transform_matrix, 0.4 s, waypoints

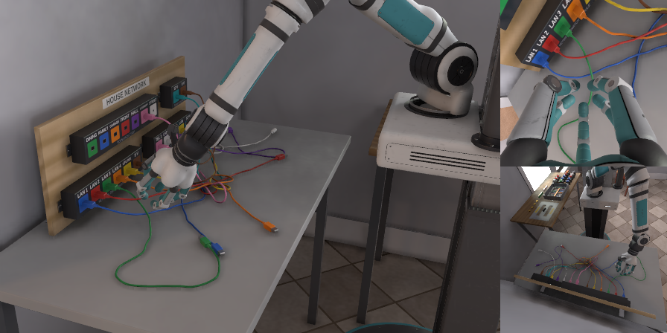R 644 315 105, 59 -16 -79, -76 21 -61, 31, tips 0 -23 147, 23 -7 147, 14 19 147, -14 19 147, -22 -7 146. Base. Camera 76 1346 707, 28 -86 -41, -95 -32 3
matrix: -0.265 -0.762 0.591 0.644 -0.964 0.213 -0.157 0.315 -0.006 -0.612 -0.791 0.105; gripper: 0.031; thumb: 0.000 -0.023 0.147; index: 0.023 -0.007 0.147; middle: 0.014 0.019 0.147; ring: -0.014 0.019 0.147; little: -0.022 -0.007 0.146
base: 0.000 0.000 0.000

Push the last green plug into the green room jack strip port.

matrix: -0.658 -0.695 0.290 0.549 -0.753 0.610 -0.246 0.345 -0.006 -0.380 -0.925 0.095; index: 0.023 -0.008 0.147; ring: -0.014 0.018 0.147
